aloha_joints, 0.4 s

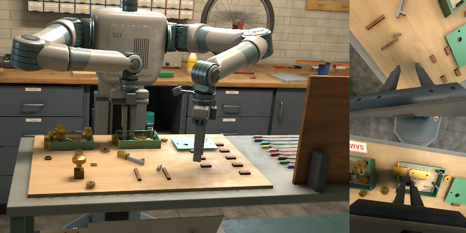R joints 88 23 -97 128 -102 86 -73, 446 -42 927, 10 0 -100, 0 100 0, 15. L joints 97 25 -106 82 -82 78 -58, 692 143 950, 0 0 -100, -92 39 0, 52. Torso joints 720. Base. Camera 2021 -291 1481, -93 24 -28, 23 97 7
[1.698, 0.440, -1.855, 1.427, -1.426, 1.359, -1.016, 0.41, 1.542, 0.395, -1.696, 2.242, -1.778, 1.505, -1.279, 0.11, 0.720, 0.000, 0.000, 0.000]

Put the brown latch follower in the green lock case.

[1.698, 0.439, -1.855, 1.425, -1.426, 1.360, -1.017, 0.41, 1.527, 0.406, -1.684, 2.179, -1.705, 1.486, -1.358, 0.06, 0.720, 0.000, 0.000, 0.000]
